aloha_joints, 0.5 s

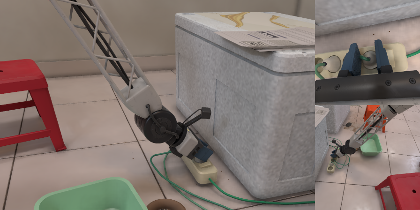R joints 48 94 25 30 -7 -21 7, 785 -828 73, 56 -55 -61, -72 -69 -3, 28. Camera 32 -1067 548, 82 43 -39, 47 -88 2
[0.832, 1.639, 0.432, 0.521, -0.122, -0.363, 0.122, 0.29]

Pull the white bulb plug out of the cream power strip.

[0.812, 1.627, 0.463, 0.496, 0.099, -0.356, -0.150, 0.00]
